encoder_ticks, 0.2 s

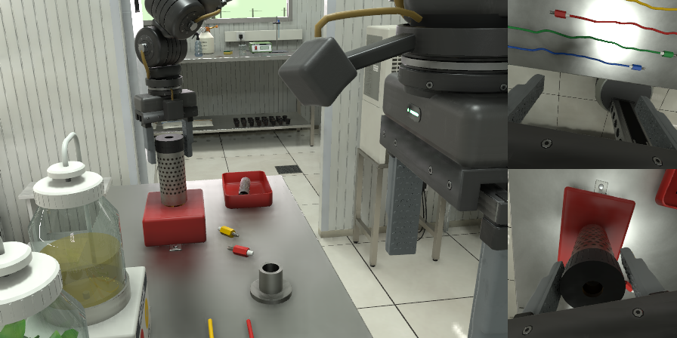R joints 105 12 -135 58 -61 34 -160, 671 -257 1045, 0 -1 -100, -88 -47 0, 66. L joints -35 130 33 119 -66 23 147, 435 414 1160, 0 0 -100, 0 -100 0, 110. Torso joints 835. Base. Camera 559 657 1323, -6 -94 -33, -100 7 -2
3243,2187,510,2704,1359,2433,233,66,1650,3529,2422,3402,1302,2311,3723,110,835,0,0,2048

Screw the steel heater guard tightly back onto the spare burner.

3238,2188,519,2694,1347,2434,268,47,1650,3529,2422,3402,1302,2311,3723,110,835,0,0,2048
